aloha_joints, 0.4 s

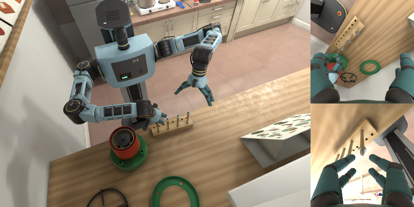R joints 89 21 -88 94 -69 78 30, 392 50 899, -29 33 -90, -76 -65 0, 29, tips 18 -23 132, 19 23 131, -19 23 131, -19 -23 131. L joints 129 60 -107 109 -66 90 88, 447 229 1041, 13 -14 -98, 77 64 0, 112, tips 19 85 120, 19 -85 120, -19 -85 120, -19 85 120. Torso joints 606. Base. Camera 880 -77 1650, -61 15 -78, 35 93 -9
[2.259, 1.053, -1.859, 1.896, -1.155, 1.573, 1.533, 1.00, 0.019, 0.085, 0.120, 0.019, -0.085, 0.120, -0.019, -0.085, 0.120, -0.019, 0.085, 0.120, 1.557, 0.360, -1.542, 1.635, -1.197, 1.357, 0.527, 0.26, 0.018, -0.023, 0.132, 0.019, 0.023, 0.131, -0.019, 0.023, 0.131, -0.019, -0.023, 0.131, 0.606, 0.000, 0.000, 0.000]

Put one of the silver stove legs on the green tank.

[2.259, 1.053, -1.859, 1.896, -1.155, 1.573, 1.534, 1.00, 0.019, 0.085, 0.120, 0.019, -0.085, 0.119, -0.019, -0.085, 0.120, -0.019, 0.084, 0.120, 1.502, 0.357, -1.583, 1.627, -1.246, 1.304, 0.503, 0.16, 0.018, -0.017, 0.132, 0.019, 0.018, 0.131, -0.019, 0.018, 0.131, -0.019, -0.018, 0.131, 0.606, 0.000, 0.000, 0.000]
